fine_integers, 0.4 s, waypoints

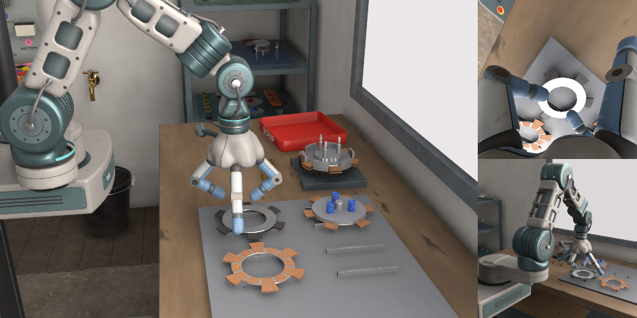R 445 -162 56, 0 0 -100, 100 -8 0, 47, tips 0 -31 129, 124 0 138, 0 35 136, -124 0 138. Base. Camera 355 -1121 582, 9 91 -41, 99 -11 -2
44514,-16187,5598,23095,21243,19,4694,0,-3060,12916,12417,0,13800,0,3535,13569,-12389,0,13827,0,0,0

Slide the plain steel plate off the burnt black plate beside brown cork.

43773,-15763,5602,25196,18808,-53,3073,0,-2309,12619,12319,0,13860,0,2558,12597,-12386,0,13845,14,-1,-2
